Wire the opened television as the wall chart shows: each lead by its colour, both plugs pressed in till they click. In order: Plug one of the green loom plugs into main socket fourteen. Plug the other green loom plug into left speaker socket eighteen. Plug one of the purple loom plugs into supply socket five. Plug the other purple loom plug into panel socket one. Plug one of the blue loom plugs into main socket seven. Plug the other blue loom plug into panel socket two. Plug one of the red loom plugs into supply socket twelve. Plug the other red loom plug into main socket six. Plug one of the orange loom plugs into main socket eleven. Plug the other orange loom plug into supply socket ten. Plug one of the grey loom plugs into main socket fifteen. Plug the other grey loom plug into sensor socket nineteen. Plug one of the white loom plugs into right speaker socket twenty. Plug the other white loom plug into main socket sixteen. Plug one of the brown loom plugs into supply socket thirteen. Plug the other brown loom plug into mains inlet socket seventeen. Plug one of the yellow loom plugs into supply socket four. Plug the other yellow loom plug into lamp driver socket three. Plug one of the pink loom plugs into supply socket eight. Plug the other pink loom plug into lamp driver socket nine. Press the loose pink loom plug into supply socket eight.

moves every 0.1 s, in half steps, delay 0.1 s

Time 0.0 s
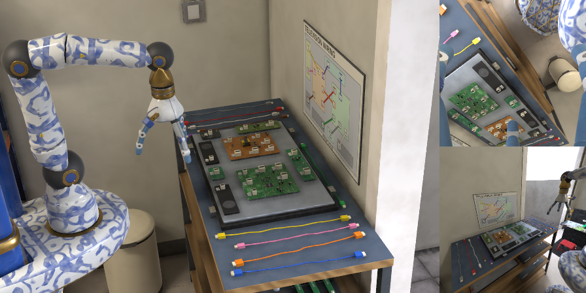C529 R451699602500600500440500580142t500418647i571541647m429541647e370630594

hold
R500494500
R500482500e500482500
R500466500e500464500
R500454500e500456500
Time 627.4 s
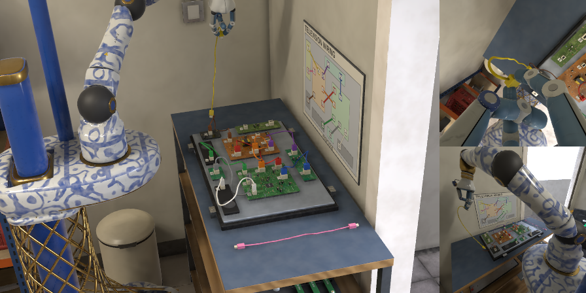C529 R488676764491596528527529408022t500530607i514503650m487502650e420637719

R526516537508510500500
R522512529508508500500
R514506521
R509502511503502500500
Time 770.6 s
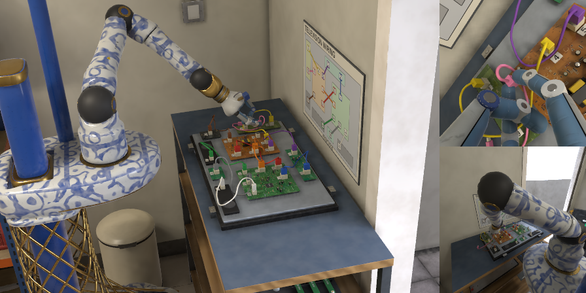C529 R513746722571570502434568468017t500528602i511502649m491499647e407651732

R502466486
R505464483
R506466481
R506470481
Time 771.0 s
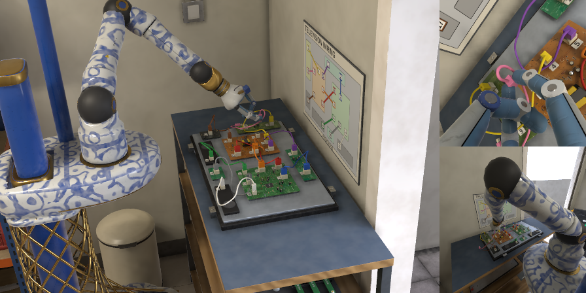C529 R514739719571570503434568468017t500528602i511502649m491499647e407644727

R505478483
R504484484
R504490487
R502494491
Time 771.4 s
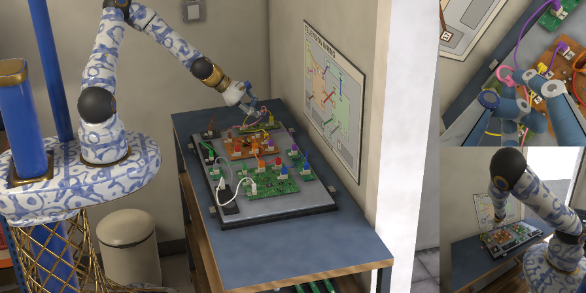C529 R515734715571570502434568468017t500528602i511502649m491499647e408638723

hold
hold
hold
hold
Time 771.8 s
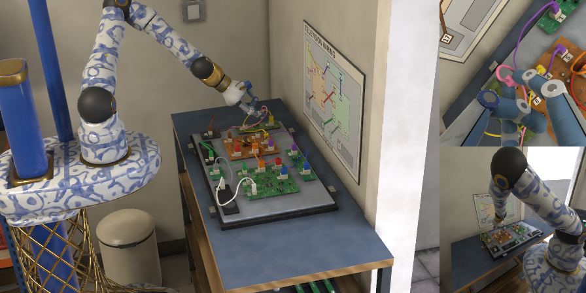C529 R515734714571570502434568468017t500528602i511502649m491499647e409638722

R500504497500500508500
R500502497502500515500
R503500497504500520500
R504500498504500522500
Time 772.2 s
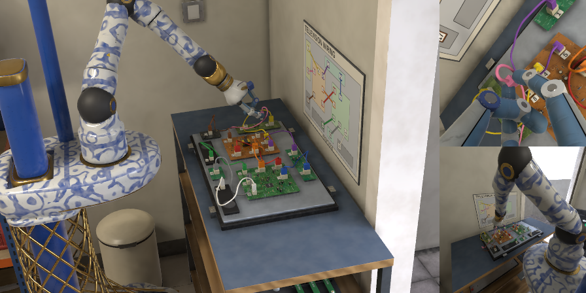C529 R515735714566575503429563468017t500528602i511502649m491499647e413633716

R506494500502500521500
R506488500504498520500
R506490500505498527500
R506496500506500535500
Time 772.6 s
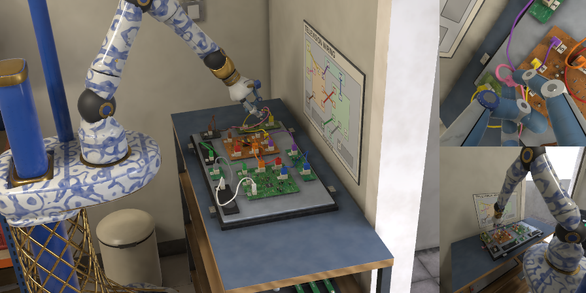C529 R516733715554584504420552469017t500528602i511502649m491499647e430622689

R507498498509500541500
R506498500511498548500
R508498500511498553500
R510502501511500553500
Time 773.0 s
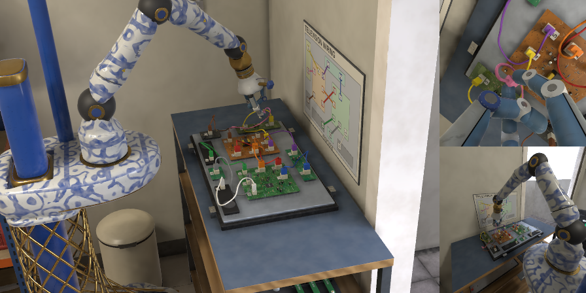C529 R517732714520597510407522472017t500528602i512502649m491499647e448628668

R508504500509500549500
R506504500506498538500
R503504500505500524500
R500502500505500513500
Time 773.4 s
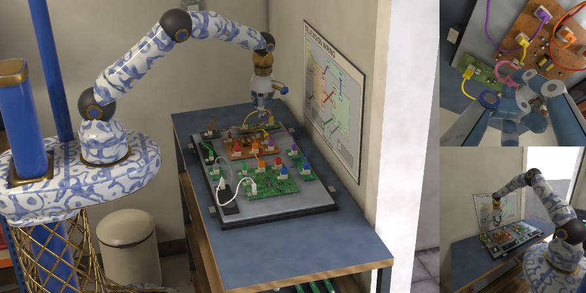C529 R518732715493599514404497472017t500528602i512502649m491499647e459639665

hold
hold
hold
hold
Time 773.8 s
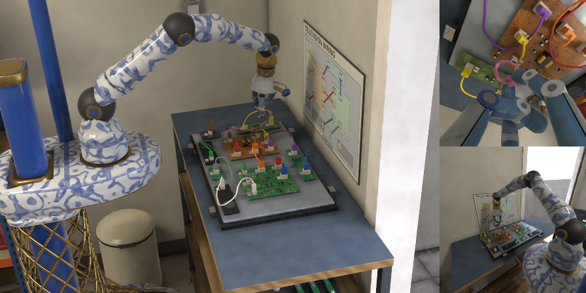C529 R518732714491598515404496471017t500528602i512502649m491499647e460640664

R499500501494498500500
R500500503490496499500
R500500506481492497500
R499500504474488495500
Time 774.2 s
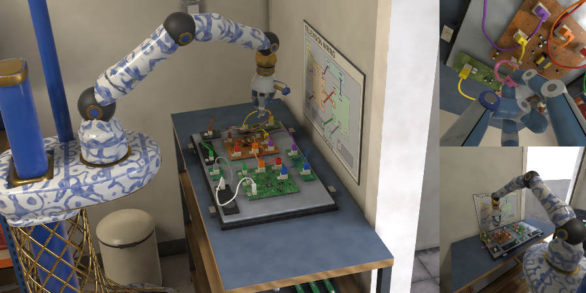C529 R518732715491599507405494469017t500528602i512502649m491499647e460641668

R498502509464484492500
R498502509457480488500
R495500509454478482500
R493500507455478475500
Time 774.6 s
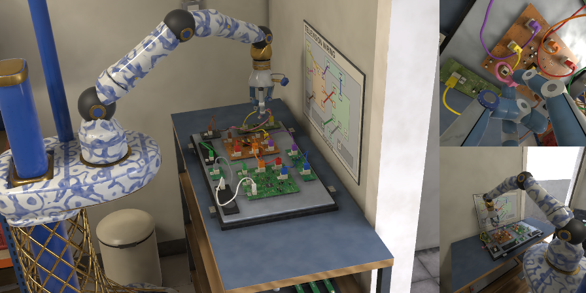C529 R517733716501597478410491457017t500528602i512502649m491499647e458642682

R493502507463480466500
R492502506473482459500
R492500500485486454500
R493500499499488453500
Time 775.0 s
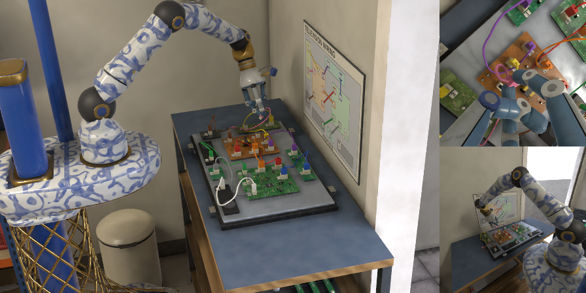C529 R517733716532586461416507447017t500528602i512502649m491499647e448636691

R493504499515490454500
R490508499529494456500
R490510499539498463500
R492516503545498468500
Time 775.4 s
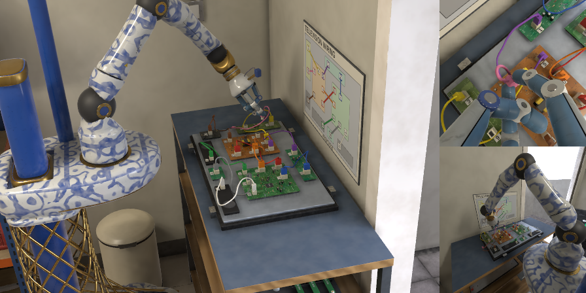C529 R516735716558578475424539447017t500528602i512502649m491499647e439629692

R489524509543498477500
R488532513536500484500
R489536515528500490500
R491536516520500493500
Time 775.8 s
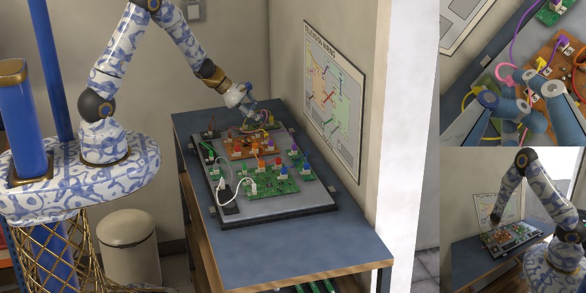C529 R514742719569572498432564464017t500528602i512502649m491499647e436628693

R494534516513500495500
R498530511
R499524507
R499518504
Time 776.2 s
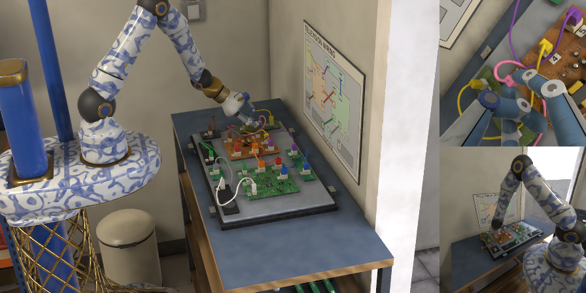C529 R513748722571571502434567467017t500528602i512502649m491499647e439631695

R499510501
R500506500
R500504500
hold
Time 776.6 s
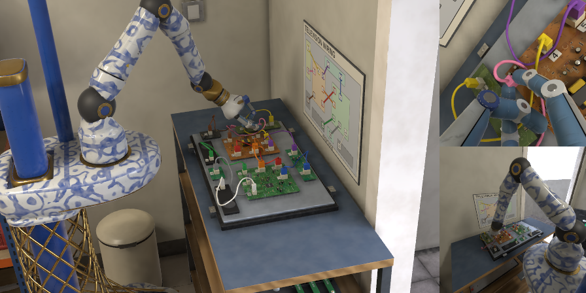C529 R513750722571571502434567467017t500528602i512502649m491499647e441633696

hold
R497500494
R494502489
R494502489
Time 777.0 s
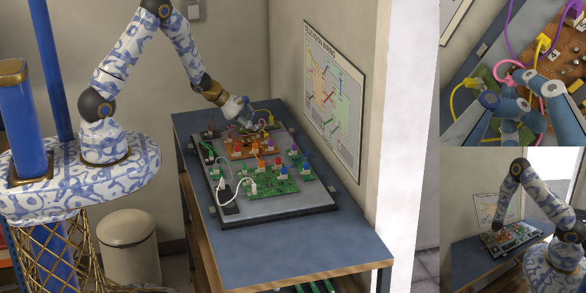C529 R512750721571571502434567468017t500528602i512501649m491499647e441633695

R494500489
R494498492
R495500493
R497504497
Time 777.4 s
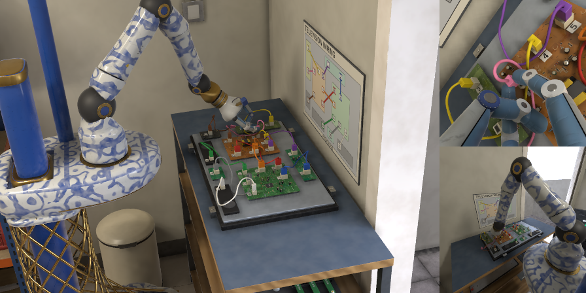C529 R511750719571571502434567468017t500528602i512502649m491499647e441632695

R500506500
R501506501
R500506500
R500506500
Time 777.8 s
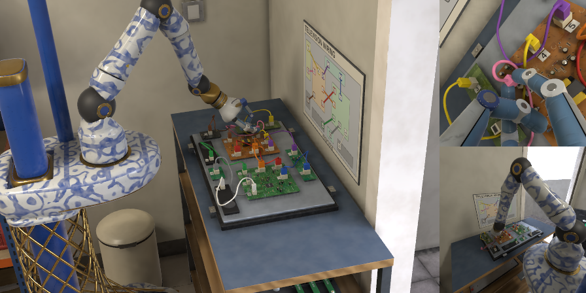C529 R511751719571570502434568468017t500528602i512500648m491498646e442633695

R500506500
R503506500
hold
hold
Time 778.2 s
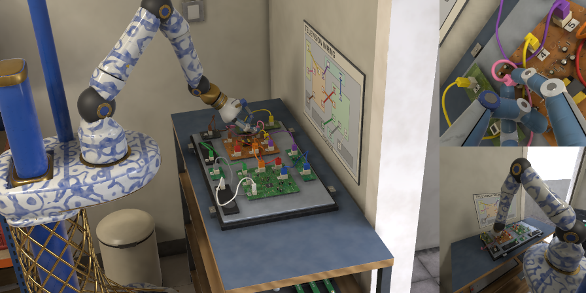C529 R511752719571570502434568468017t500528602i512499648m492496646e442633695

R501504499500500508500
R501502499502502518500
R503500497503502527500
R504500498503504532500
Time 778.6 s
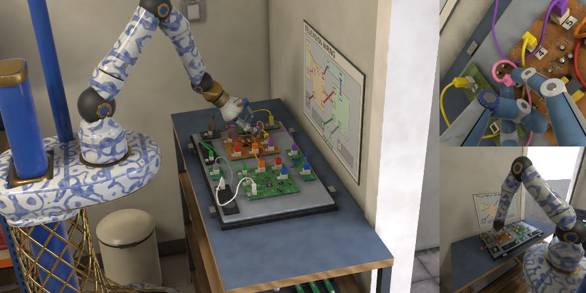C529 R510752719565576502428562469017t500528602i512499648m492496645e441632694

R506500500504504534500e496494496
R506498503506502529500
R506500503505502527500
R504502501506502532500
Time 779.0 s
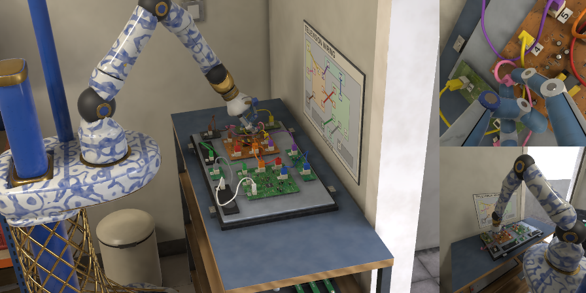C529 R511751719547588503415545472017t500528602i512499648m492495645e441630691

R504502501506504541500
R504502501506504544500
R504502501508502545500
R504504501508502542500
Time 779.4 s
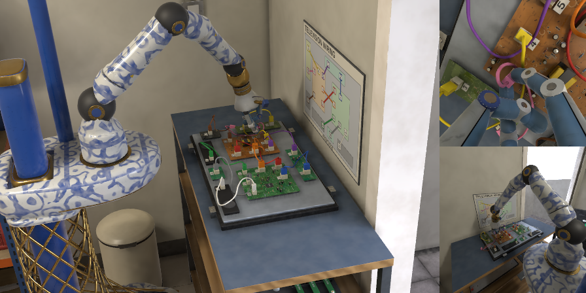C529 R512750719517598506404518476017t500528602i513500648m492495645e457638670

R506504500506504538500
R504502501506504529500
R501504501504502520500
R499504501502500507500
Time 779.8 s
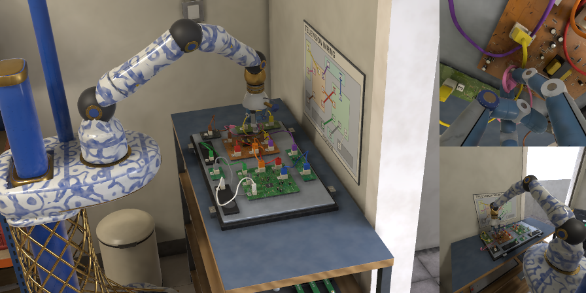C529 R512750719497600509402499479017t500528602i513500649m493496645e464646665

R497504503500498494500
R497504500500498492500
hold
R499504501
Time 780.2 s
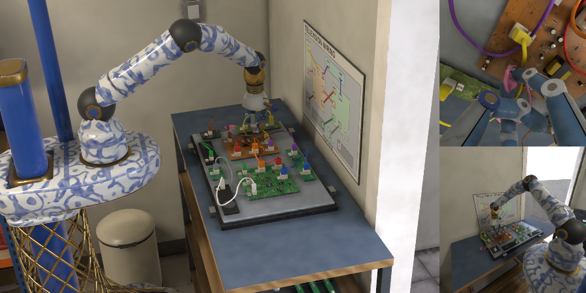C529 R512750719499600509403501478017t500528602i513500649m493495645e463645665

hold
hold
hold
R499504501497496500500
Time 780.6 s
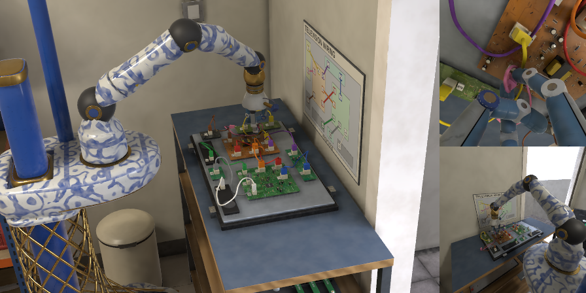C529 R512750719499600509403501478017t500528602i513500649m493495645e463645665

R499504501497490500500
R499504504494486500500
R499502504494484500500
R497502503494484500500
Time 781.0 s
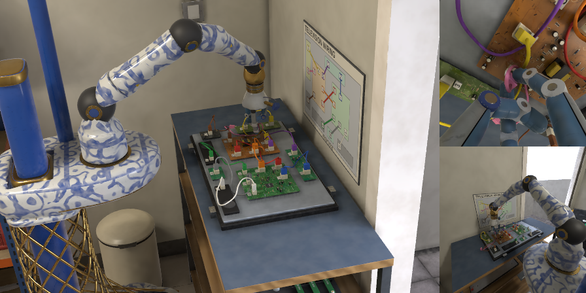C529 R512750720499600506405501468017t500528602i513501649m493495645e464646666

R499504501497488500500
R499504501497492500500
hold
hold
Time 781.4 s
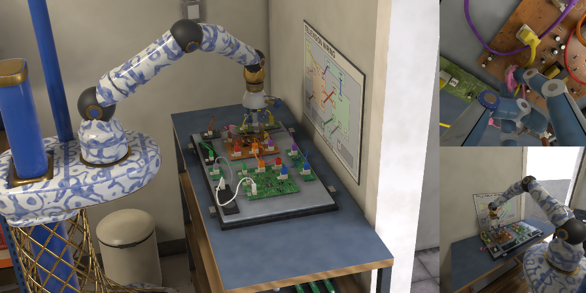C529 R512750720499600503407500462017t500528602i513502649m493495645e464646667

R499502501t500493514
Rt500489521
hold
Rt500493511
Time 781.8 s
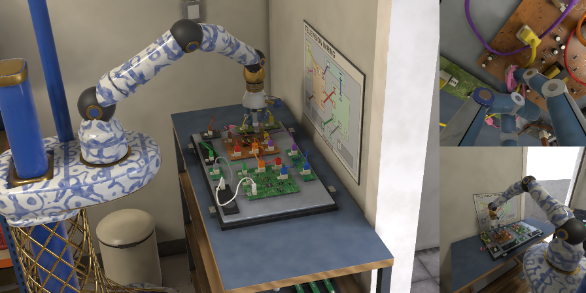C529 R512750720499600503407500462012t500521617i513502649m493495645e464646667

Rt500498503
Rt500499500
hold
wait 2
R499504501500488497500
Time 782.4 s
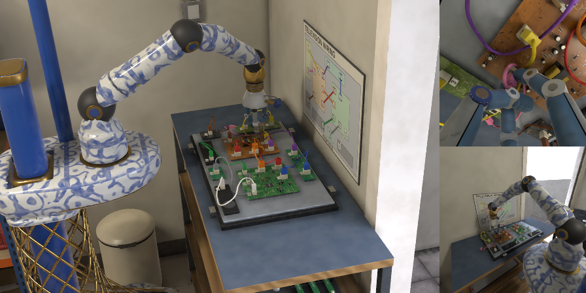C529 R512750720499600503407500462010t500518621i513502649m493495645e464646667

R497506500503478494500
R497508500501484496500
R497510503497496497500
R499512504494500497500
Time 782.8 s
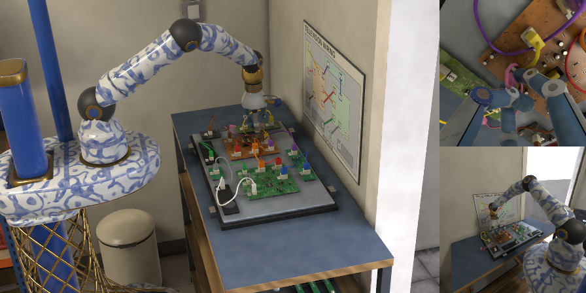C529 R512750720502600504412504453010t500518621i513502649m494495644e463646666

R499512504493498499500
R499514504490494499500
R499514504489488498500
R499512504489490498500
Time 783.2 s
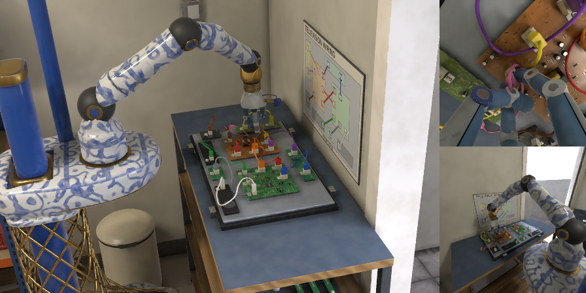C529 R512751720504600499413503451010t500518621i513503649m495494643e463646670

R500512503493498499500
R501512501501508501500
R500512500509512502500t500500499
R500512500t500498498
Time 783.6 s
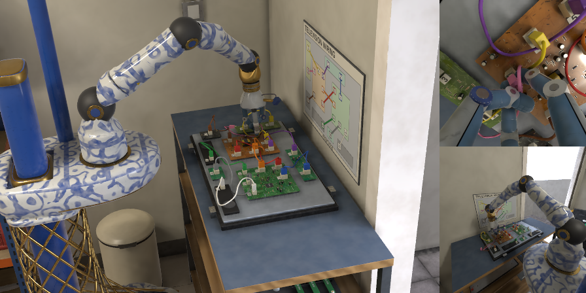C529 R512753720505600495413502451010t500518621i514504650m497495643e463646671

R501514501t500496499
R500514503496496499500t500499499
R500512503493492499500t500501502
R500512503m505504500
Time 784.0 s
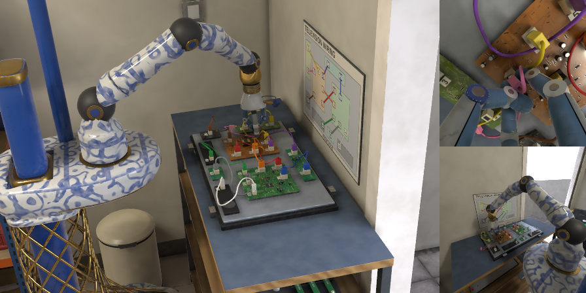C529 R512753720505600496413502451008t500515620i514504650m497494642e463647672

R501512501501500501500m504504500
R501512499504502501500
Rt500500498
R501508501
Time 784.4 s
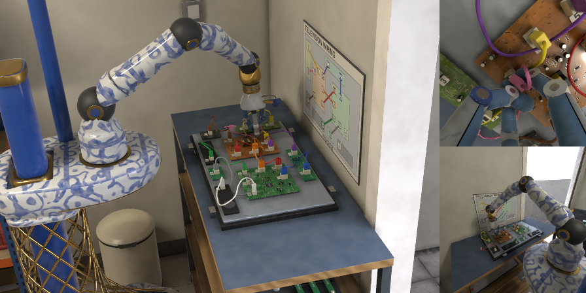C529 R512754720505600496414502450010t500517622i514504650m498494641e463647672

R501504501
hold
hold
Ri486494494
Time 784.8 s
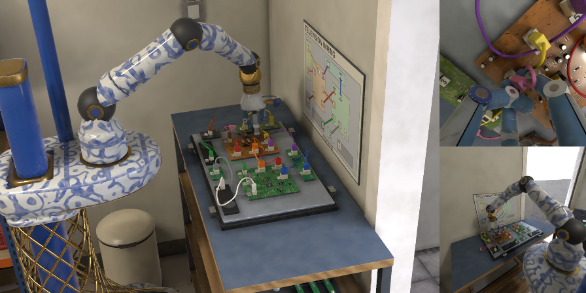C529 R512754720505600496414502450009t500517619i514505650m498494641e464647672

Rt500500501m502505501
hold
Ri486493493
R499502501t500500501
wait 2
Rt500511485
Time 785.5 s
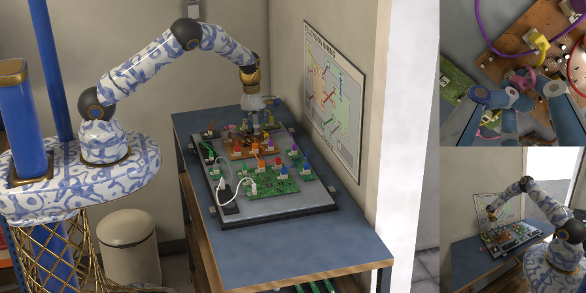C529 R512754720505600496414502450009t500517621i513505650m498494641e463647671

Rt500511484
Rt500509487
Rt500502493
Rt500500495
